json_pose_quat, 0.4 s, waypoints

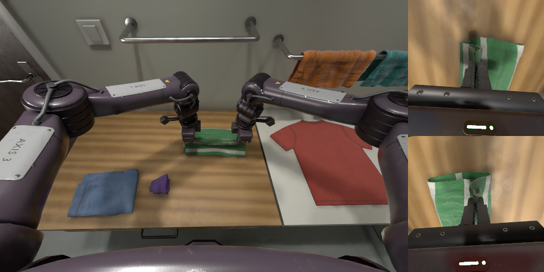R 558 -151 871, 8 0 -100, -100 0 -8, 4. L 566 57 871, 8 0 -100, 100 0 8, 4. Base. Head 0 52. Camera 133 -1 1453, 61 0 -79, 0 -100 0
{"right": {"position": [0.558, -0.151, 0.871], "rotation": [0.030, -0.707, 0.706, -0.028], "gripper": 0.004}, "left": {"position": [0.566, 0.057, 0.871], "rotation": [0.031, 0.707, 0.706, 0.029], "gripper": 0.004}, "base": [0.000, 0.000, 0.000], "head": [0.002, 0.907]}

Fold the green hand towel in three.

{"right": {"position": [0.594, -0.153, 0.858], "rotation": [0.041, -0.706, 0.706, -0.040], "gripper": 0.000}, "left": {"position": [0.602, 0.058, 0.857], "rotation": [0.043, 0.707, 0.705, 0.041], "gripper": 0.000}, "head": [0.002, 0.905]}
